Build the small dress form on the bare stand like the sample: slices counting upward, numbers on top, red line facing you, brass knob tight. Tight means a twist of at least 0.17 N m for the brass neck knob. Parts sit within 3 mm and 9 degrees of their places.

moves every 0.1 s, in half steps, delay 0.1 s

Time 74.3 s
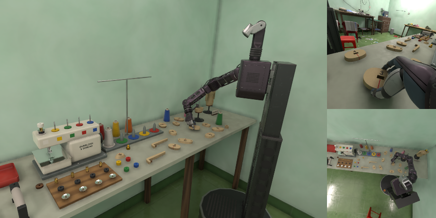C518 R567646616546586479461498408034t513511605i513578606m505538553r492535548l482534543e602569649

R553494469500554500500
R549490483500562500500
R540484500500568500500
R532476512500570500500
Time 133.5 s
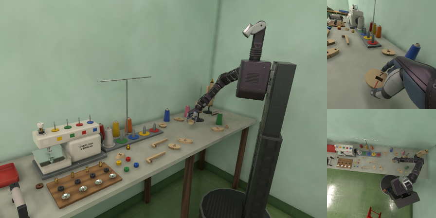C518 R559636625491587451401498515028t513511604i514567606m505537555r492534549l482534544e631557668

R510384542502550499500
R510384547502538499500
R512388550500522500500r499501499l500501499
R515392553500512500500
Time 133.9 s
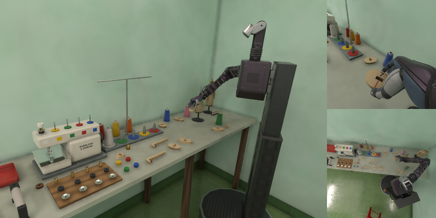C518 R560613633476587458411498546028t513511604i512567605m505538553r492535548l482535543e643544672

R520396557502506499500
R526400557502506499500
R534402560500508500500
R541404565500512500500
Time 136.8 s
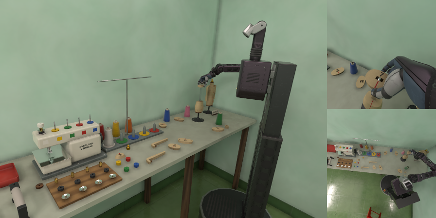C518 R582577671466588465429501571028t512511604i512567605m505538553r491536547l482536542e681534664

R499560498
R499578498
R499590498
R499590498
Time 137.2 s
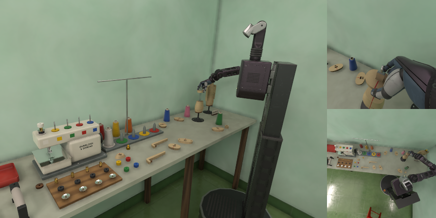C518 R582589671466588465429501571028t512511604i512566605m505538553r491536547l482536542e679534665

R499578498
R499560498
R499544498
R499532498
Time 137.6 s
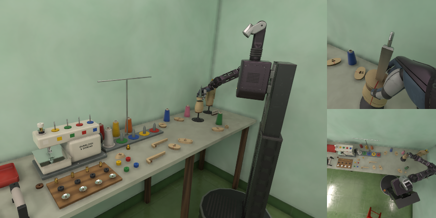C518 R582604671466588465429501571028t512511604i512566605m505538553r491536547l482536542e674535667

R499518498
hold
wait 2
Rt501509499i501493499
R500500497502500499500t500501500i500500501
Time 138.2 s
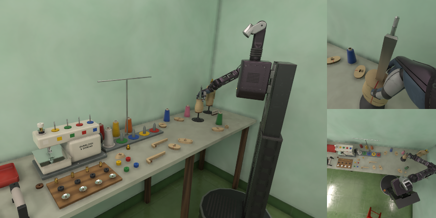C518 R582607671466588465429501571029t512511604i512566605m505538553r491536547l482536542e671535668

R500500497503500497500t500498500i500502500
R499498498t500496500i500503500
R505482509500510500500t500490500i500510500m500499502r500500501l500499501
R513466521498520501500t500485500i500515500m500500505r500497503l501498503
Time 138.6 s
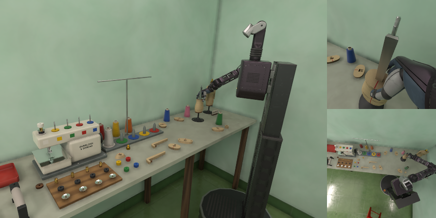C518 R582607671467588467430501571033t512508604i512570605m505538553r491536547l482536543e671535668

R509462522498534501500t500489500m500500505r500499504l501498503
R499470514500546500500t500495500i500505500m500500505r500498504l500499505
R497482505502556499500m500499504r500499505
R502496499503560500500t500501500m500499503
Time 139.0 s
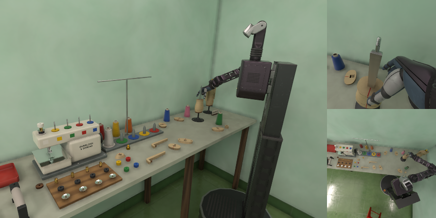C518 R583600676458588478455501589053t512495605i512584605m505537560r492534552l482533548e674535667

R521518487503562500500m500500502r500500503l501499502
R540538478503560500500l501500501
R556548470502544499500
R563550466502528499500l500500501
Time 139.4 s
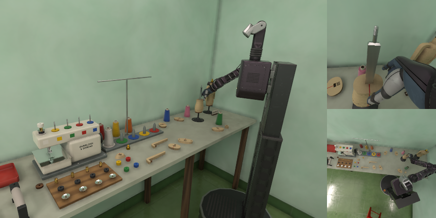C518 R589605674453588495489499599051t512496605i512583606m505537562r492533555l482533549e670535668

R584546469502516499500
R599542474
R589530483e549486480
R562518488
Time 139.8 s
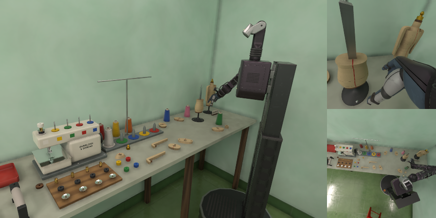C518 R606614669453588501499498600051t512496605i512583606m505537562r492534555l482533550e674536667

R527508495
hold
hold
hold
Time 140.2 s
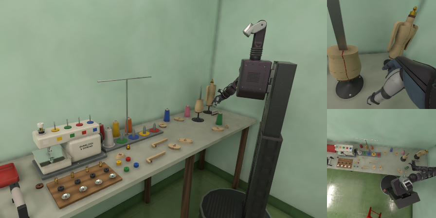C518 R611615668453589501498499600051t512496605i512583606m505537562r492534555l482533550e678534665

hold
B500504500
B498514500
B496528500
B494542500
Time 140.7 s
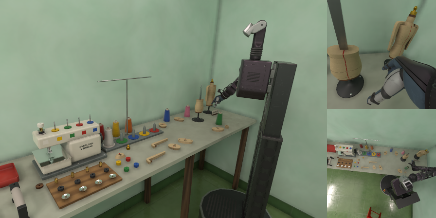C518 R611616667453589500499499600051t512496605i512583606m505537562r492534555l482533550e677534663

B493553500
B493559500
B493559501
B493555501
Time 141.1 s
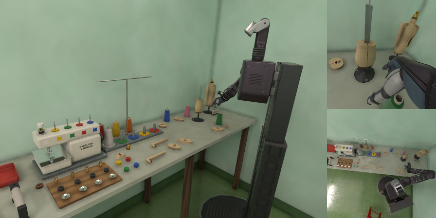C518 R604615641454589501498498600051t512496605i512583606m505537562r492534555l482533550e670534637

B493548500
B495537500
B497523500
B499510500
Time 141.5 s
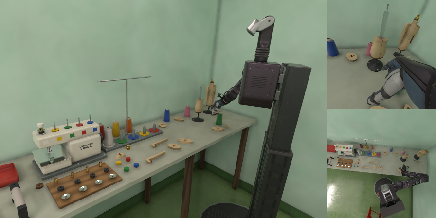C518 R599615623454589501498498600051t512496605i512583606m505537562r492534555l482533550e666534620

B502505500
B505511500
B509520500
B512529500
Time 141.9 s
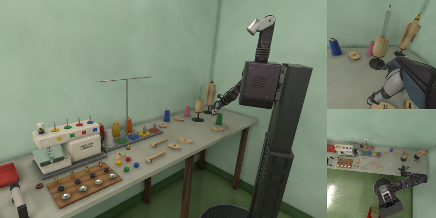C518 R598616622453588500498499600051t512496605i512583606m505537562r492534555l482533550e664534618

B515536500
B517543500
B520549500
B522554500
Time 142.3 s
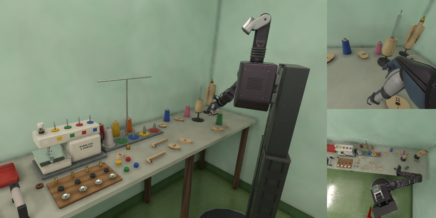C518 R584615608454589500498499600051t512496605i512583606m505537562r492534555l482533550e648534603

B524559500
B526562500
B527565500
B527566500
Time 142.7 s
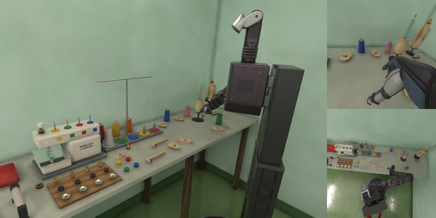C518 R565615588454589500498499600051t512496605i512583606m505537562r492534555l482533550e628534583

B527566500
B527565501
B526563501
B525560500
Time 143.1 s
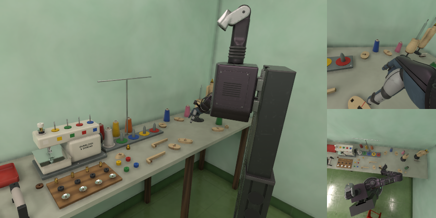C518 R543615566454589500498499600051t512496605i512583606m505537562r492534555l482533550e607534562

B524557500
B522552500
B519547500
B516540500
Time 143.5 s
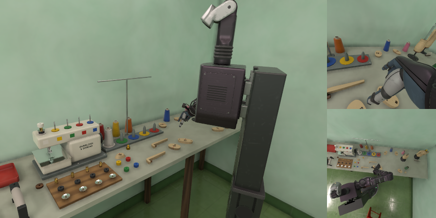C518 R527615550454589500498499600051t512496605i512583606m505537562r492534555l482533550e593534548

B513533500
B511525500
B508518500
B504510500
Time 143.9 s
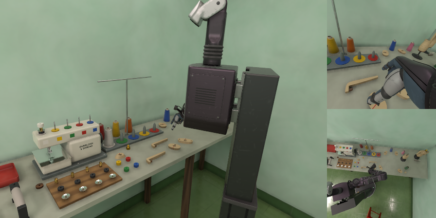C518 R515615539454589500498499600051t512496605i512583606m505537562r492534555l482533550e582534537

hold
hold
hold
hold
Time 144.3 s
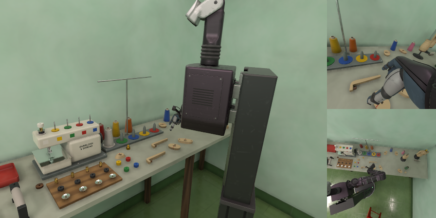C518 R514615537454589500498499600051t512496605i512583606m505537562r492534555l482533550e580534535

hold
hold
hold
hold
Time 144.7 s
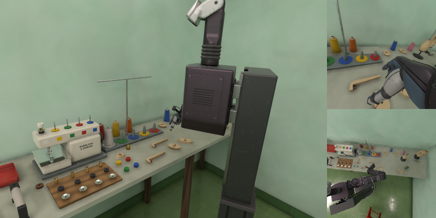C518 R514615537454589500498499600051t512496605i512583606m505537562r492534555l482533550e580534535

R494522500500506500500
R489542496502510499500
R490542495502512499500
R496528495502510499500
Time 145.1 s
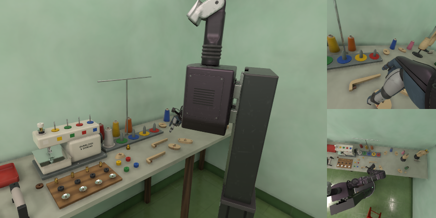C518 R513620537454589503502498600051t512496605i512583606m505537562r492534555l482533550e571537538

R502514496500508500500
R503508495500506500500
R503506495500506500500e499508498
R503508495500506500500e503510497
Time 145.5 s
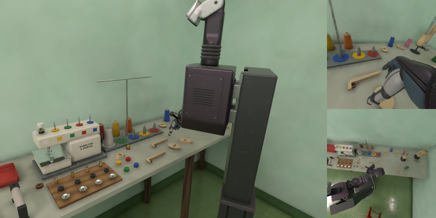C518 R513623537454589505507498600051t512496605i512583606m505537562r492534555l482533550e568538539

R506508492500506500500e506514495
R508508493502508499500e508518493
R509510492502508499500e512522492
R513512491500510500500e518524490
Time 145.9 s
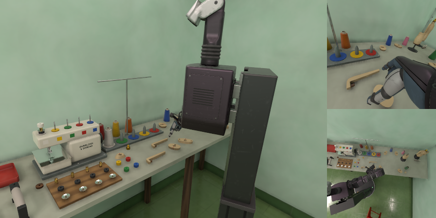C518 R514625536455589508513498599051t512496605i512583606m505537562r492534555l482533550e569543538

R516512491500512500500e522524489
R520514493500512500500e519522488
R523514493500512500500e521520487
R527518495500512500500e524522485
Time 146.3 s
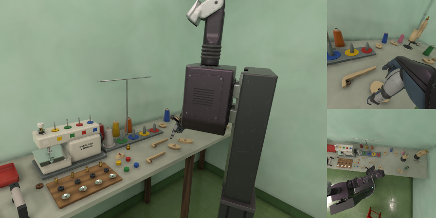C518 R518628535455589511520498598051t512496605i512583606m505537562r492534555l482533550e573547536

R534526499502512499500e532526479
R542540503502512499500e540532473
R537548505500510500500e542540466
R517552507500508500500e535550464
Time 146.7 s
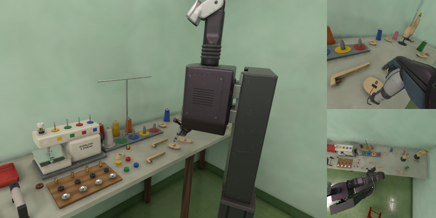C518 R524633535457589514527498596051t512496605i512583606m505537562r492534555l482533550e578552532

R498540504e520544472
R493520501e508524485
hold
hold
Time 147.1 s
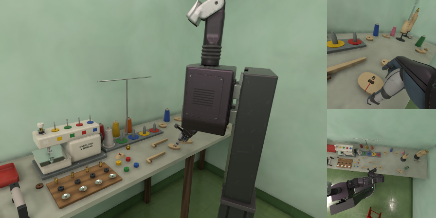C518 R526641536457589516531498595051t512496605i512583606m505537562r492534555l482533550e583560527

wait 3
R498498501
R500498503
hold
hold
